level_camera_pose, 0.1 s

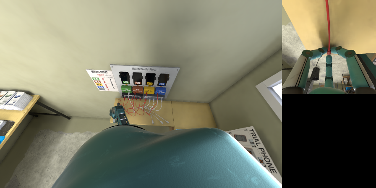R -228 891 287, -3 99 -16, 77 -8 -63, 15, tips 0 -14 153, 12 7 153, -16 10 152. Base. Head -30 57. Camera 909, 0 84 54, 100 0 0
R443723322497599484577492437015t500500500i500500500m500500500 B500500500 E500500

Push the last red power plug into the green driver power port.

R443722322498599484577492437000t500508496i491495495m510494496
